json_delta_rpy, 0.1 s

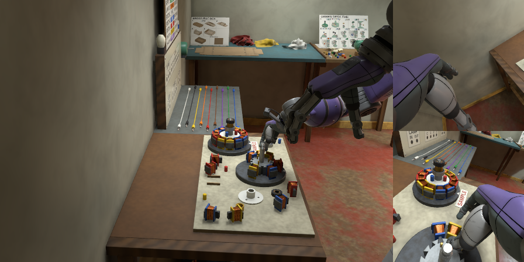R 409 -379 88, 35 -4 -94, -9 -100 1, 26, tips 15 17 124, 15 72 126, 6 44 74, -10 41 65. L 420 242 414, 0 0 -100, -100 0 0, 96, tips 15 12 123, 21 -106 124, 4 -106 125, -13 -107 122. Base. Camera 645 870 684, 0 -92 -39, -100 0 1

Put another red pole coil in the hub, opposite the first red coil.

{"right": {"position": {"x": 16.2, "y": -4.7, "z": 6.7}, "rotation": {"roll": 0.2, "pitch": 1.5, "yaw": 3.3}, "grip": 0.23, "thumb": {"thumb_x": -0.1, "thumb_y": 1.0, "thumb_z": 0.0}}}
